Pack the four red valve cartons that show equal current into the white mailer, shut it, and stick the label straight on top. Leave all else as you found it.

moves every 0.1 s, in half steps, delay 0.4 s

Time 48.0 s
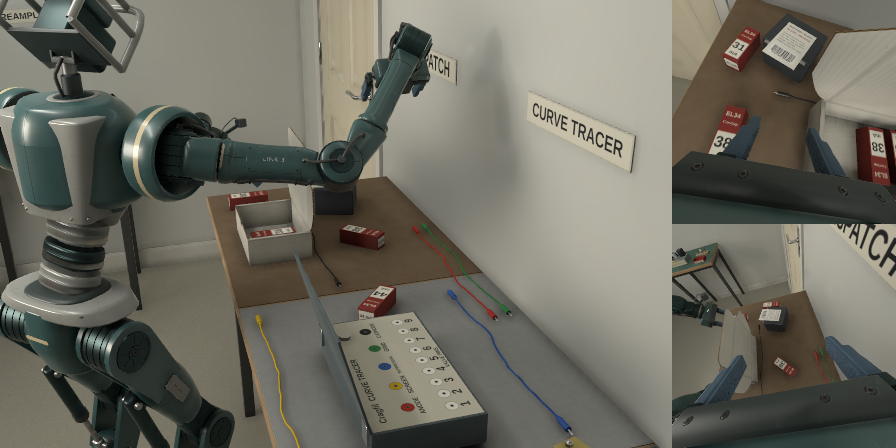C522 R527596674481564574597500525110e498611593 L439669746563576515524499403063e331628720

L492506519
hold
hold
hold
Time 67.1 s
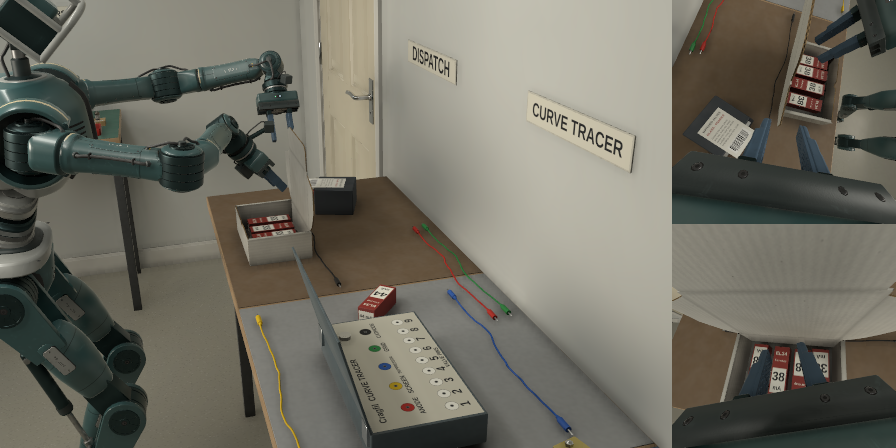C522 R462650688550578538561501420036e419608592 L461641742512586450403500476036e380604764

R522460440498462502500
R524468446496460502500
R525478454494460501500
R524488462494462501500
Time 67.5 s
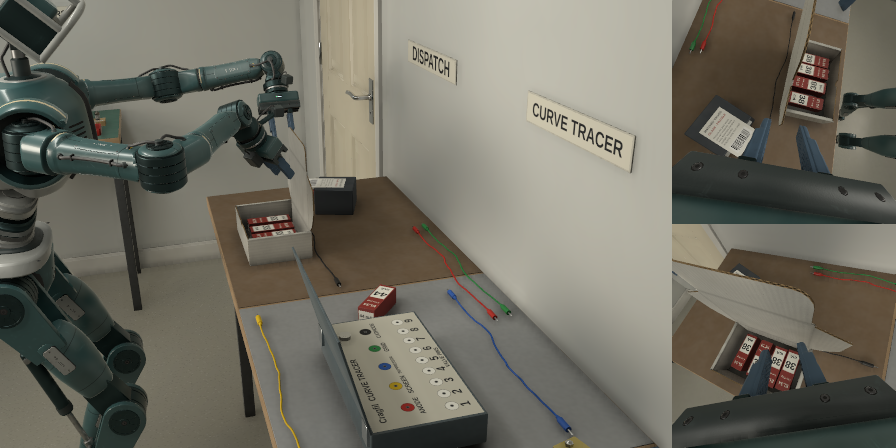C522 R466639674539578549578501437036e414603577 L461641742513586450403500475036e380604765

R521498470494462501500
R521506476494462501500
R522514484494462499500
R523520488492462499500
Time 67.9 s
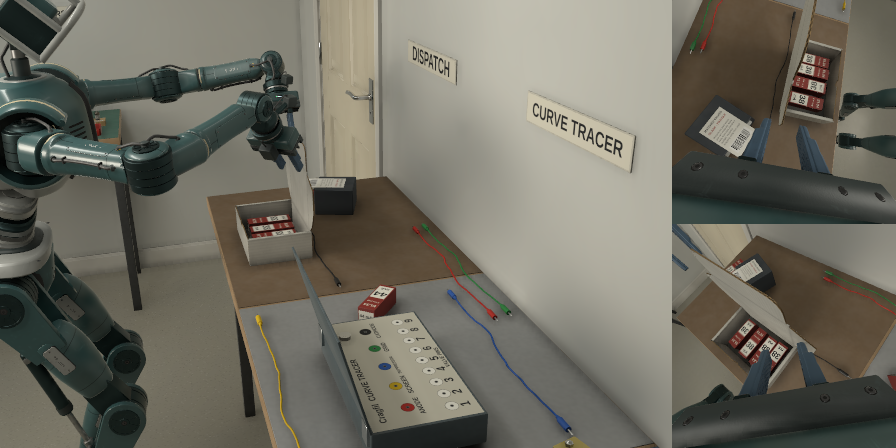C522 R471633664523580555592501461036e413602574 L461641743513586450403500475036e379604765

R523524492492460499500
R523524492492462499500
R523526492492462499500
R523522492492464497500
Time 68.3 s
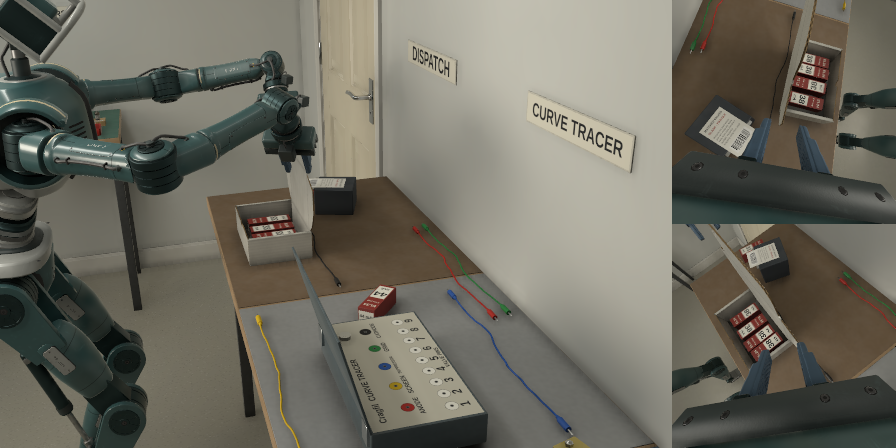C522 R476636659504583556600501491036e416603580 L461641743513586450403500475036e379604765

R515514495496478498500
R506506497498492500500
hold
hold
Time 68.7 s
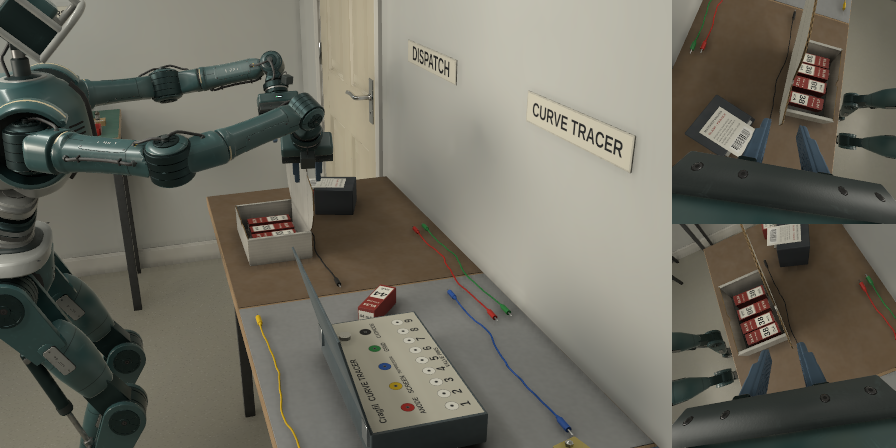C522 R480641657490585551598501519036e420603594 L461641743513586450403500475036e379604765

R499516530500496500492 L506522477500500500492
R496534558500494500480 L513544455500500498480
R494548562498494500500 L515554453
R493546544 L511548467
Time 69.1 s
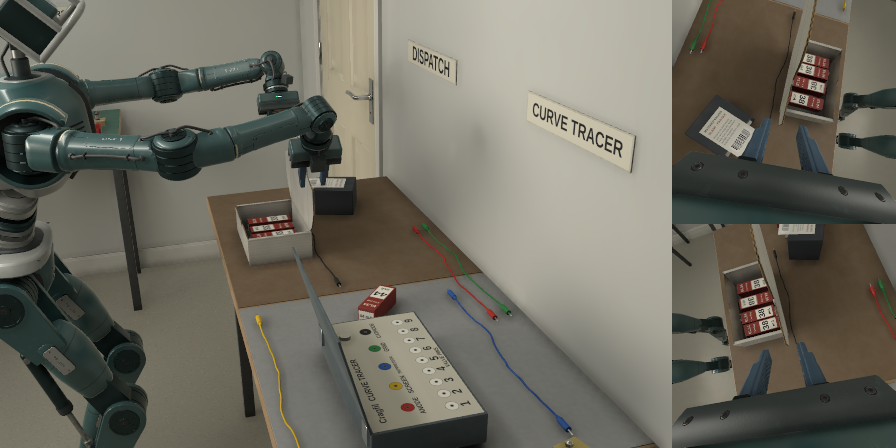C522 R481641657488585550597501523036e420603596 L461641743513586450403500475036e379604765

R496528522 L506528481
L501510492
hold
R500500500500500500484 L500500502500500500484
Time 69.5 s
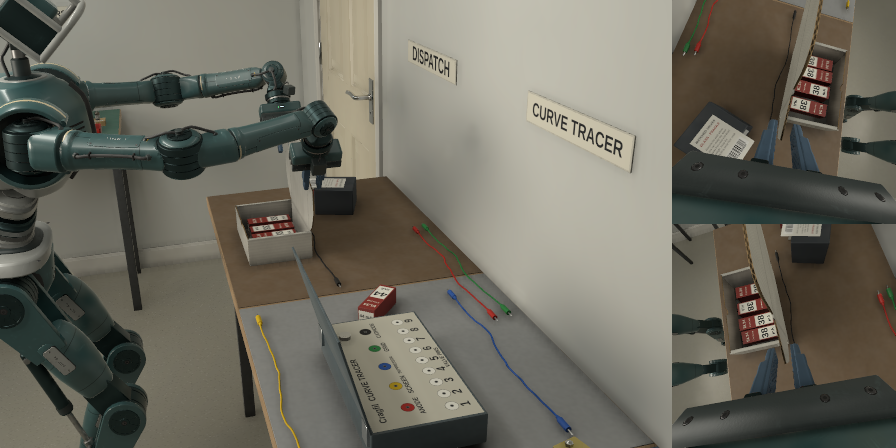C522 R480648667486586549597501526016e421606604 L463649735514586450403501475016e381609762

hold
L500500500
hold
R500500500500502500500 L500500500502498500500
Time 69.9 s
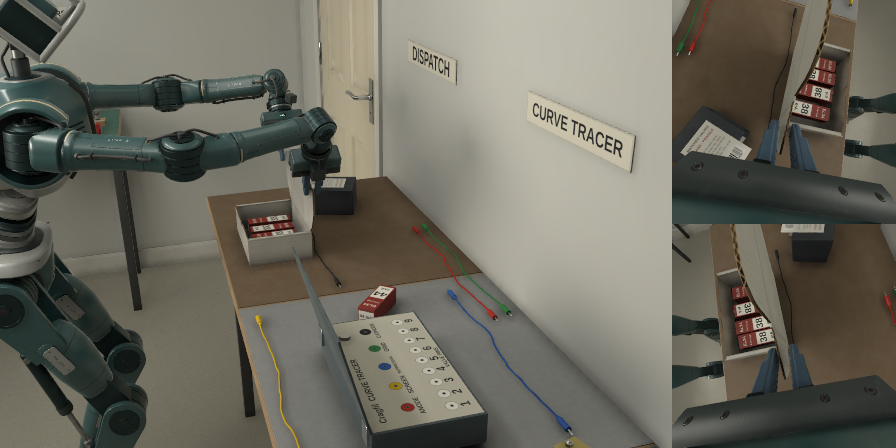C522 R480651669486586549597501526011e421607605 L463651733514586450403501475016e381610762

R496500500502516500500 L496500498502484500500
R492500499502530498500 L494500497500470500500
R488500501502538498500 L490502495500462498500
R488500501502540500500 L492500495500460500500
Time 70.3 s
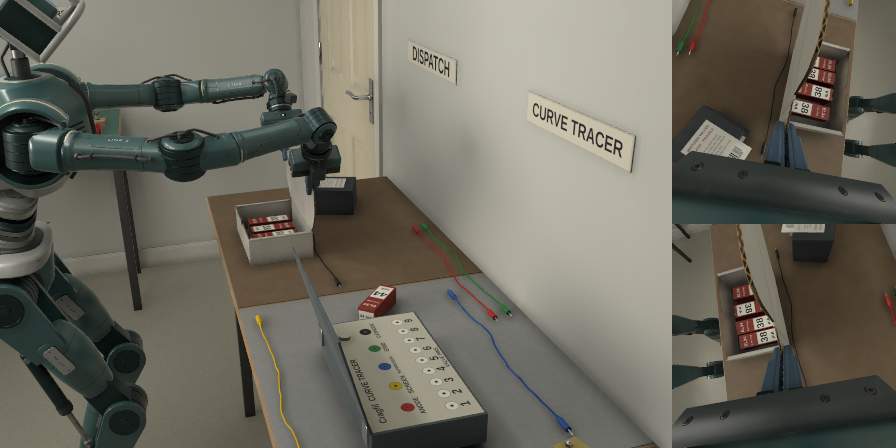C522 R479651669486586549597501526002e421607605 L463651733514586450403501475002e381610762

R488500503502540502500 L492500495500460500500
R488500503502540502500 L494500495500460502500
R488502503502540500500e492492465 L493500493500460500500
R489502505502540500500e491486469 L493500493500460500500
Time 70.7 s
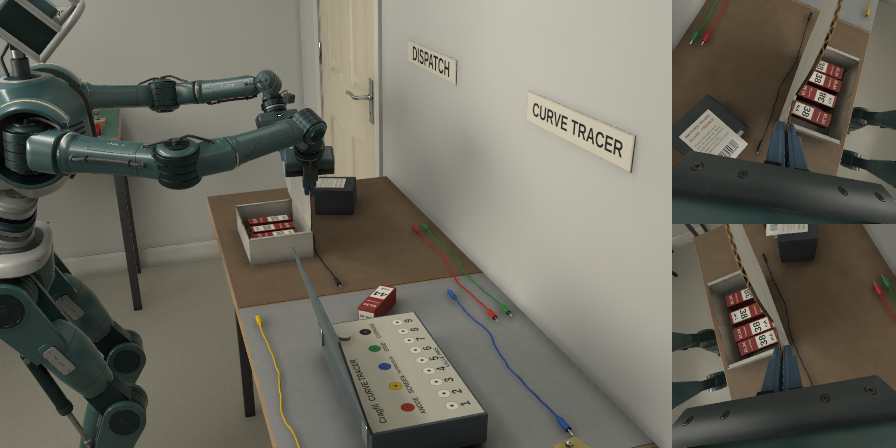C522 R478651668498586551600500505002e419608593 L462651733525585454411502455002e374613771

R489500505502540502500 L495500493500460502500
R491500507502540502500 L497500494500460502500
R491500507504538502500 L497500494500458502500
R489500507504538502500 L495500491500458502500
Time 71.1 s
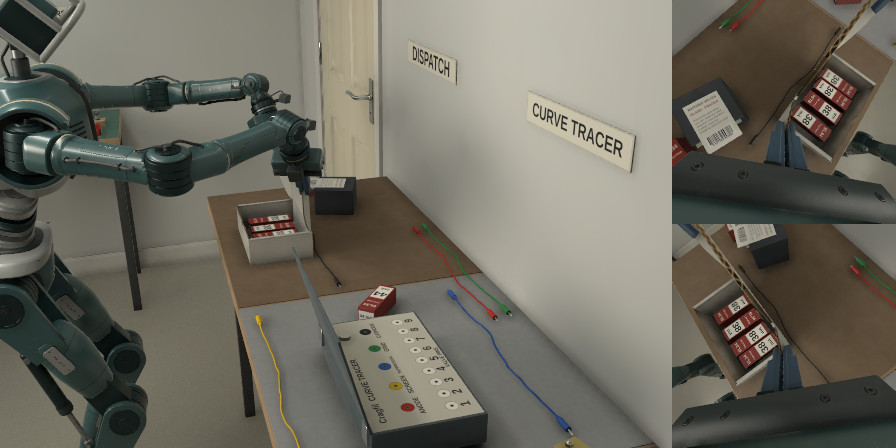C522 R476651668513586550597499476002e417607585 L460651732537585462427502432002e369614776

R491500507502540502500 L497500492500460502500
R491502509502540502500 L497500492500460502500
R491502509502538500500 L497500492500460502500
R489502509504538500500 L497500492500460502500
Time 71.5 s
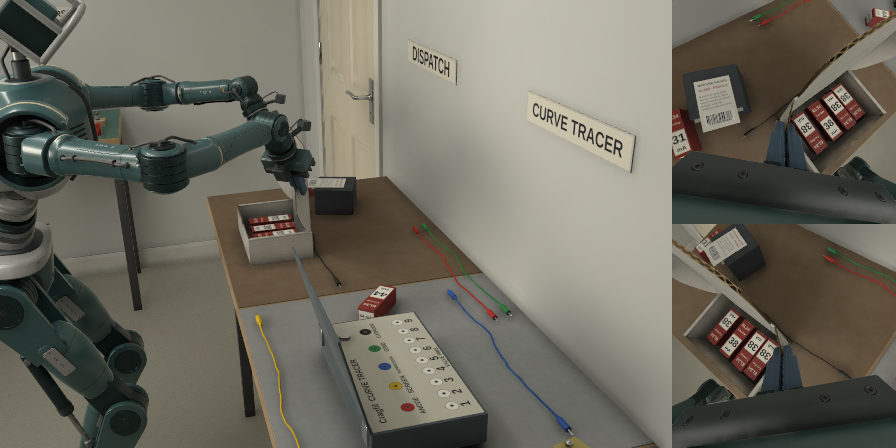C522 R474651669526586544586499449002e416604582 L459651730546585474449501414002e367613778

R489502509504538500500 L497502492500460502500
R489502509504538498500 L497502490500460500500
R489504509505538494500 L495504489500460498500
R485506508507538493500 L491504489501462494500
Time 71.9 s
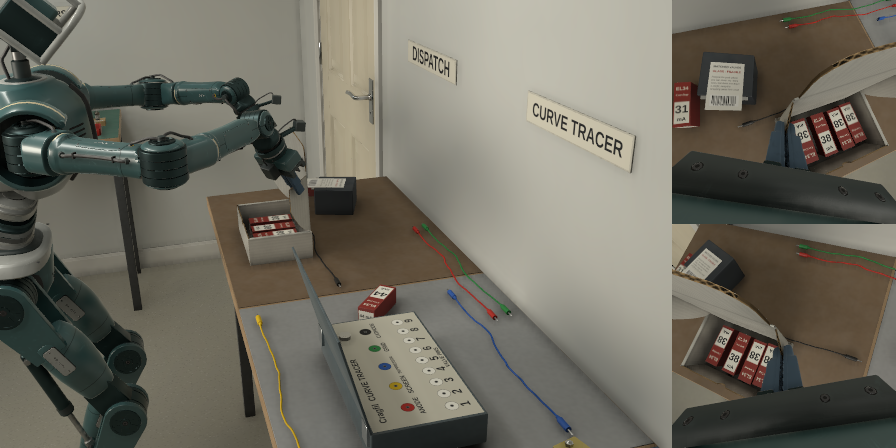C522 R473651670539585535568499427002e417603584 L458651728552584488476501403002e368613777

R481508506507536489500 L487506489501464490500
R477512504510532485500 L481510488501468486500
R470518501510526479500 L473516487502474480500
R460526496512518477500 L463524486504482476500
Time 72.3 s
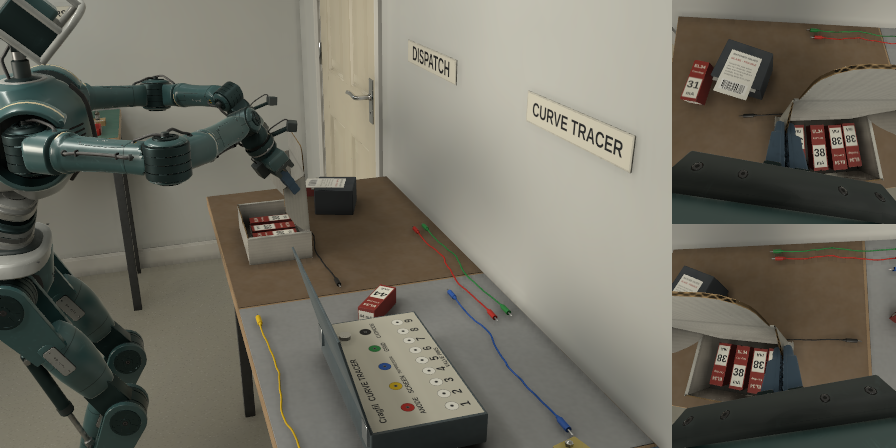C522 R470651672550583524545499411002e418602587 L457652726556582503504501400002e371613774

R455538491510510477500 L457534487504490476500
R449548489510502483500 L455544485504496480500e479528510
R449560487507498491500 L455554487503500488500
R453564489504498496500 L459558488503502494500
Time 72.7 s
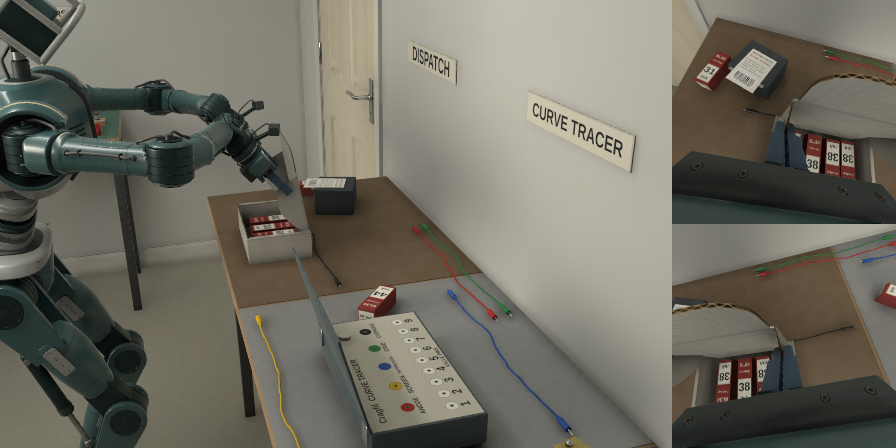C522 R465653672569571517523500403002e418606588 L452654723569570518527499404002e370618774

R469552491 L473544491
R484532496
hold
hold
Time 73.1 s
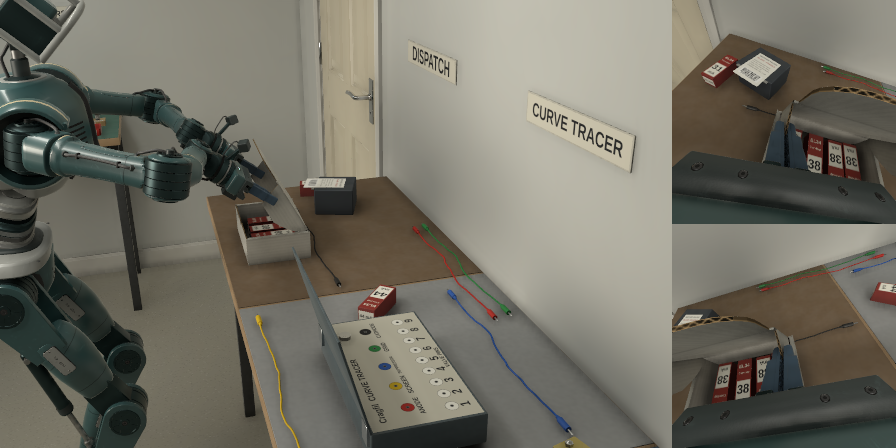C522 R457659670579558519522502403003e416614585 L444660721578559520528497404003e365624776

R496516498499498510515 L502508498
hold
hold
hold
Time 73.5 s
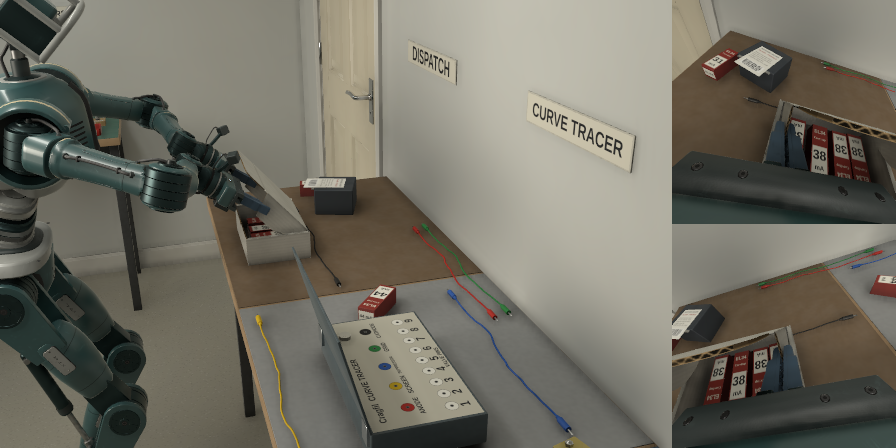C522 R454662670580557519522502402002e416615585 L441664721579558521528497404002e364625776

hold
hold
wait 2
R486488495500496502503
R459466488502490500500e495474475
